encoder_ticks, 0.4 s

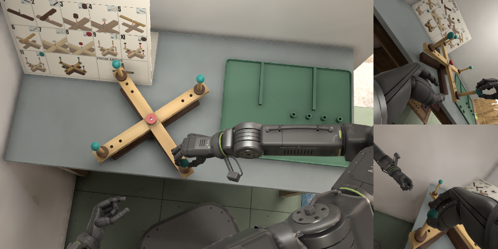R joints 23 64 -66 128 57 -23 8, 319 -87 174, -11 39 -91, 62 74 24, 17, tips 13 24 104, 20 53 105, 5 53 105, -8 36 47, -18 35 42. L joints -30 35 -19 101 132 -32 -12, 287 110 107, 1 -100 1, -91 0 41, 11, tips 12 -23 105, 13 -57 106, 5 -37 65, -8 -33 55, -18 -33 50. Torso joints 856. Base. Camera 187 -37 1130, 23 -10 -97, -40 -92 0
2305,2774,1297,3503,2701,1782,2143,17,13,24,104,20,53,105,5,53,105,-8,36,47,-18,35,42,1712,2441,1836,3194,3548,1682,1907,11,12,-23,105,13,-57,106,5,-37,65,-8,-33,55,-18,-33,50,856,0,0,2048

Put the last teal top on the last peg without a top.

2305,2774,1297,3503,2701,1781,2143,2,15,33,102,19,49,104,5,49,103,-9,36,47,-18,35,42,1712,2441,1836,3194,3548,1682,1907,80,12,11,103,20,-89,104,5,-83,105,-9,-33,55,-18,-33,50,856,0,0,2048
